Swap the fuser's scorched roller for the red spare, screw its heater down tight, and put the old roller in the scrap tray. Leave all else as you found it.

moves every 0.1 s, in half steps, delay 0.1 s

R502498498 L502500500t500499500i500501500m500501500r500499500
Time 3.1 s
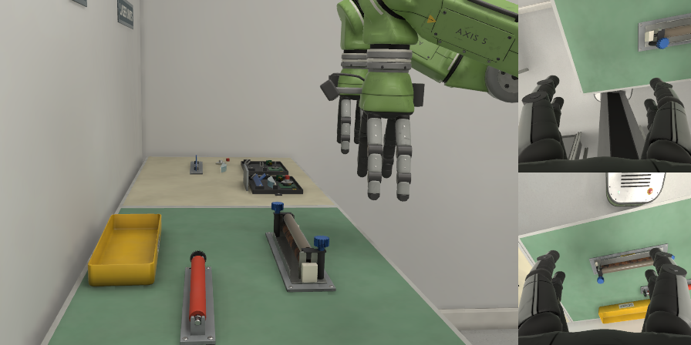C510 R549536535500600500491500400126t518426647i518574647m482574647r482426647e619500515 L544536444500600500509500600126t518574647i518426647m482426647r482574647e613493416

R501506486500518500500t500506500i500494500m500494500r500506500 L510506499500504500500t500494500i500506500m500506500r500494500
R498520466500548500500t500512500i500489500m500489500r500511500e506512496 L524514496500512500500t500488500i500512500m500512500r500488500
R503530450500578500500t500511500i500489500m500489500r500511500 L536524494500518500500t500489500i500512500m500512500r500488500
R514536443500600500500t500509499i500490499m500490499r500511499 L544530495500524500500t500491500i500511500m500511500r500489500
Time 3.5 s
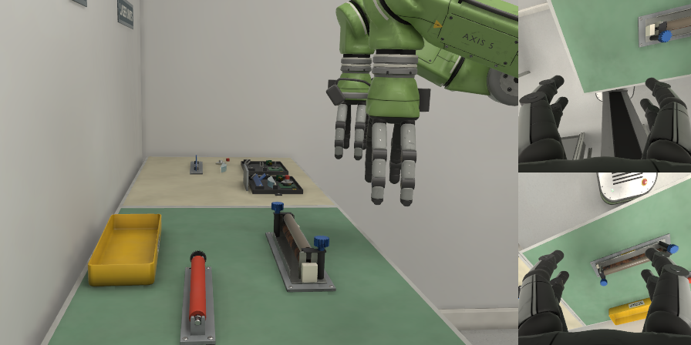C510 R549539530500600500467500406114t518435647i518565647m482565647r482435647e619502515 L547539444500600500515500599113t518565647i518435647m482435647r482565647e615493416

R526538446500610502500t500506500i500489500m500489500r500511500 L553536493500530500500t500494500i500511500m500511500r500489500
R535538450500610502500t500505500i500489500m500489500r500511500e540536495 L559540492500534500500t500495500i500511500m500511500r500489500
R545538457498612500500t500505500i500488500m500488500r500512500 L561544492500536500500t500495500i500511500m500511500r500489500
R553538461498614500500t500507500i500489500m500489500r500511500 L563546494500538500500t500493500i500511500m500511500r500489500
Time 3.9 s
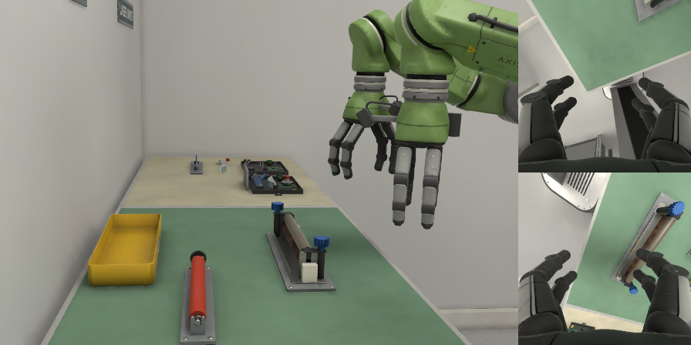C510 R554548518500600501409500459093t518443647i518552647m482552647r482448647e625511514 L558547442500600500538500593091t518556647i518449647m482449647r482551647e625496411

R554536465500616500500t500508500i500489500m500489500r500511500 L559542494500534500500t500492500i500511500m500511500r500489500
R558536468498616500500t500508500i500488500m500488500r500512500 L551536493500530500500t500491500i500512500m500512500r500488500
R558534472498604500500t500509500i500488500m500488500r500512500 L542530495502524500500t500491500i500512500m500512500r500488500
R552530477500582498500t500509500i500488500m500488500r500512500e557498512 L534526496500518500500t500491500i500512500m500512500r500488500
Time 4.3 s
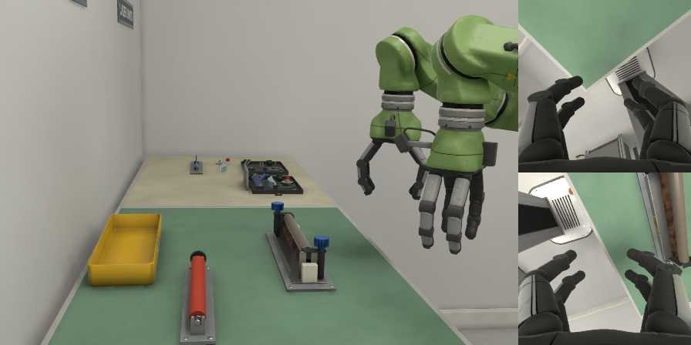C510 R568556510499600500414499550066t518454647i518537647m482537647r482464647e641519515 L571557441500600500561500579065t518545647i518464647m482464647r482536647e638497402

R537522484500554498500t500509500i500488500m500488500r500512500 L524518498500512500500t500492500i500512500m500512500r500488500
R518510493498524500500t500511500i500493500m500493500r500505500 Lt500489500i500506500m500506500r500494500
R504502498498506500500t500512500i500494500m500494500r500506500e506498500 Lt500488500i500506500m500506500r500494500e498562502
Rt500512500i500496500m500496500e498498500 Lt500488500
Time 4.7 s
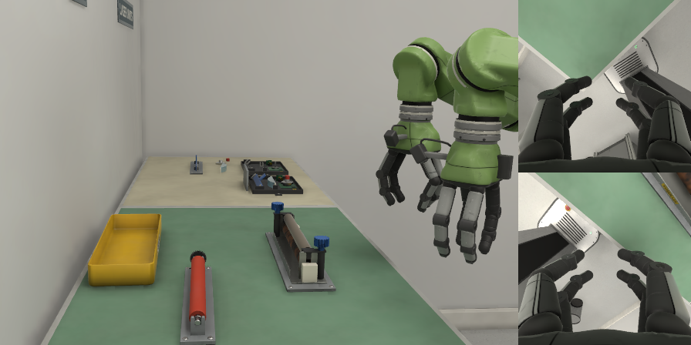C510 R573559508500600500428500570042t518468647i518526647m482526647r482473647e646518517 L574559440499600500565500576042t518532647i518474647m482474647r482526647e640501400

Rt500503500i500494499m500494499r500507499 Lt500497499i500508498m500508498r500492498
Rt500511497i500481494m500481494r500519494 Lt500489496i500520493m500520493r500480493
Rt500502500i500498500m500498500r500502500 Lt500497499i500503499m500503499r500497499 B502498501
Rt500511497i500489496m500489496r500511496 Lt500489498i500510497m500510497r500490497 B507492505
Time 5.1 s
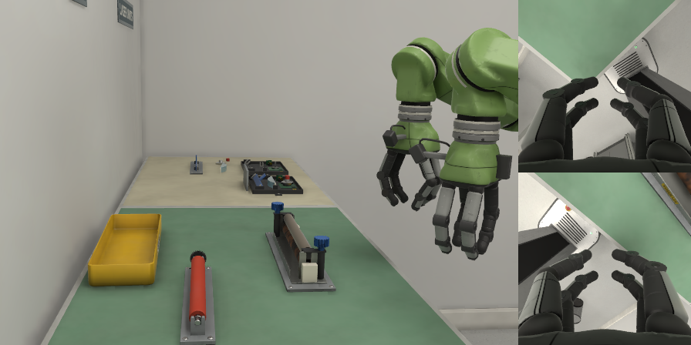C510 R573559508500600500428500570021t518477646i518514644m482514644r482485644e646518517 L574559441500600500565500576019t518522645i518487643m482487643r482513643e639504400

Rt500499502i500509503m500510503r500491503 Lt500502502i500489504m500489504r500511504 B514483511
Rt500498501i500508502m500508502r500492502 Li500491503m500491503r500509503 B522473517
B528465522
B534459526
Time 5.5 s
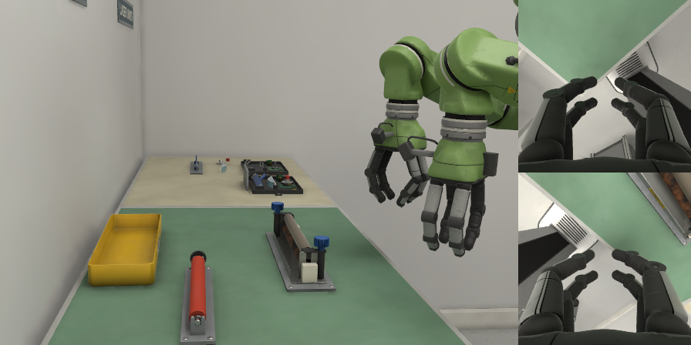C510 R565558514500600500426499567026t518478647i518520646m482521646r482480646e639518524 L569559446499600501562500578027t518522646i518480646m482480646r482520646e636504408

B538456529
B541452532
B542451532
B541452532
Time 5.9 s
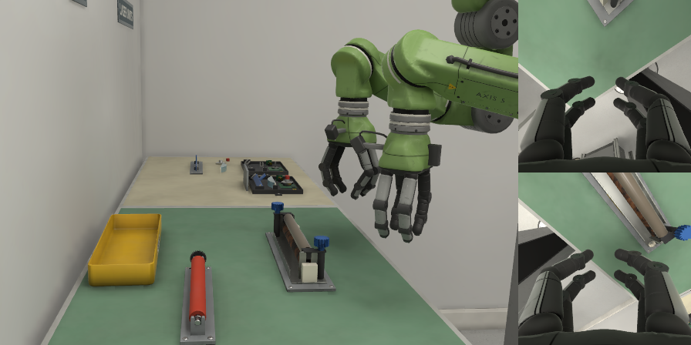C510 R542559531500600500419500559030t518477647i518523647m482523647r482477647e613518550 L553559465499600500554500584029t518523647i518477647m482477647r482523647e623504434

B539455530
B536458528
B531463524
B525469520
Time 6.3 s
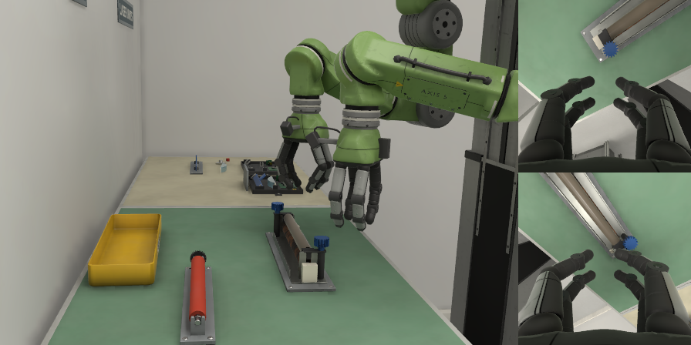C510 R524559542500600500415500552030t518477647i518523647m482523647r482477647e596518564 L540559476500600500547500588029t518523647i518477647m482477647r482523647e614504449

B518477515
B511486509
hold
hold
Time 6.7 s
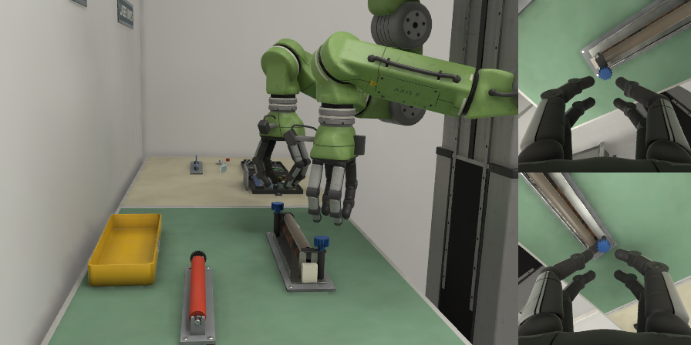C510 R514559547500600500413501549030t518477647i518523647m482523647r482477647e583518573 L533559482500600500543500590029t518523647i518477647m482477647r482523647e607504459

hold
hold
hold
hold
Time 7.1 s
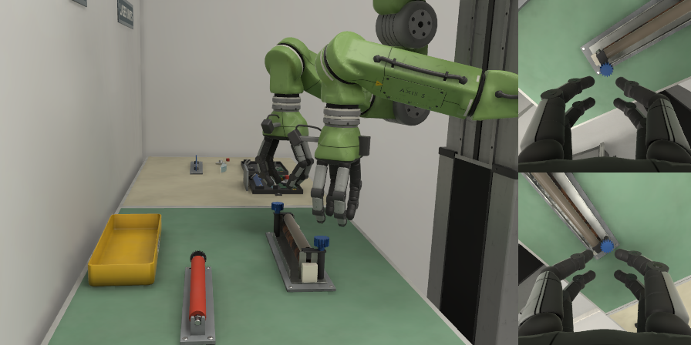C510 R516559545500600500413500549030t518477647i518523647m482523647r482477647e584518573 L534559480499600500543500590029t518523647i518477647m482477647r482523647e607504459

hold
hold
hold
hold
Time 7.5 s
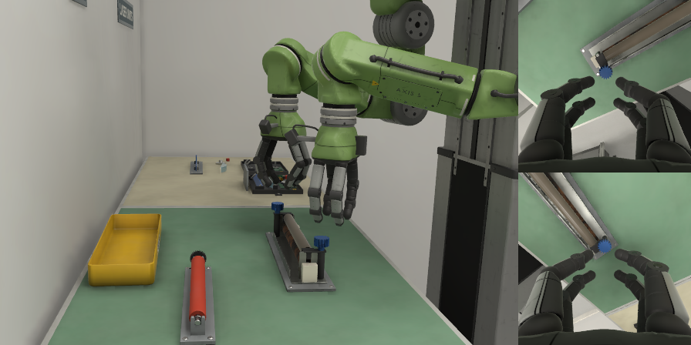C510 R515559546500600500413500549030t518477647i518523647m482523647r482477647e583518573 L533559481500600500543500590029t518523647i518477647m482477647r482523647e607504459

hold
R500516502500492500500t500501500i500499500m500499500r500501500 L500516498500514500500t500499500i500502500m500502500r500498500
R498534506500484500500e504500500 L496534498500530500500i500501500m500501500r500499500e500518504
R495544508500480500500 L496544498500538500500
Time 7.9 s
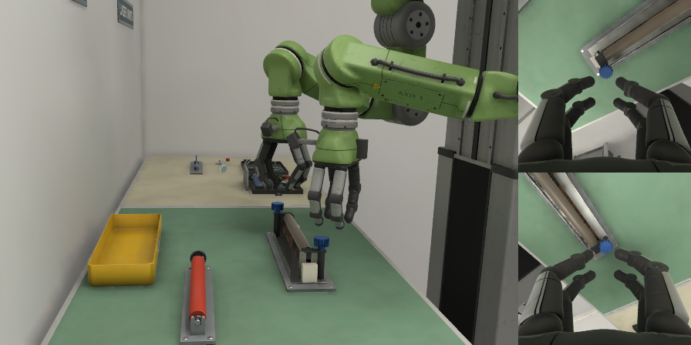C510 R515562546500600500410500544029t518477647i518522647m482522647r482478647e584518573 L533563480500600500553500585028t518522647i518478647m482478647r482522647e607505459

R498546506500478500500 L498546498500536500500
R500538502500486502500 L500538498500522500500
R502524500 L500524498500508500500
R502510500 L502512500
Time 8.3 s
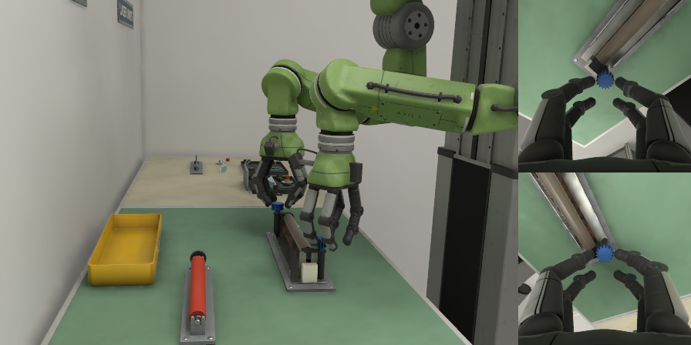C510 R515571547500600500406500534028t518478647i518522647m482522647r482478647e586518573 L533571480500600500567500574028t518522647i518478647m482478647r482522647e607507460

R500504500500500500500
R500500500
hold
Rt500501500i500499500m500499500r500501500 Lt500499500i500502500m500502500r500498500
Rt500504499i500494498m500494498r500506498 Li500501500m500501500r500499500
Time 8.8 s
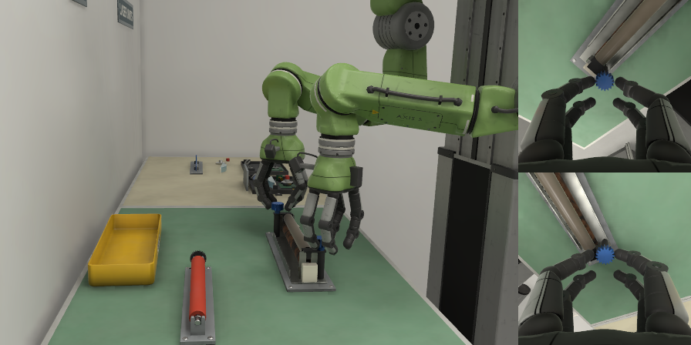C510 R515571547500600500406500534028t518478647i518522647m482522647r482478647e586518573 L533571480500600500567500574027t518522647i518478647m482478647r482522647e607508459

Rt500502500i500498500m500498500r500502500 L498500500t500497500i500503500m500503500r500497500
R498500500t500507500i500497500m500494500r500506500 Lt500492500i500505500m500505500r500495500
Rt500504501i500501501m500497501r500503501 Lt500490500i500505500m500505500r500495500
Rt500502500i500501500m500496500r500504500 Lt500501500i500502500m500506500r500494500
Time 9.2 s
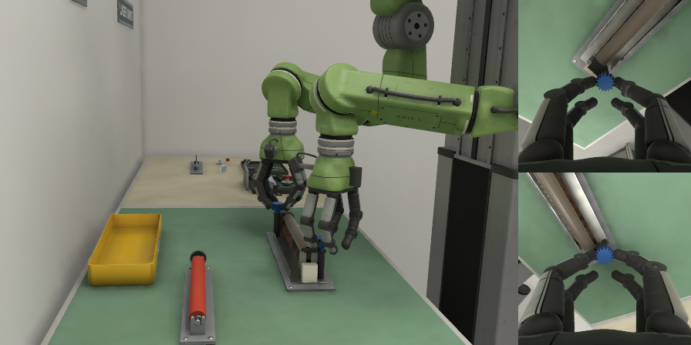C510 R514571547500600500406500534022t518482647i518520646m482517646r482483646e586518573 L533571480500600500567500574021t518518647i518481647m482482647r482518647e607508460

Rt500499499m500496500r500505500 Lt500502499i500501499m500506500r500494500
R500500500t500502499i500498500m500497500r500503500 Lt500490496i500512495m500509496r500491496
Rt500516494i500479492m500482492r500518492 L500500500t500475490i500531485m500526486r500474486
Rt500529486i500462480m500466479r500533479 Lt500465481i500544472m500538473r500462473
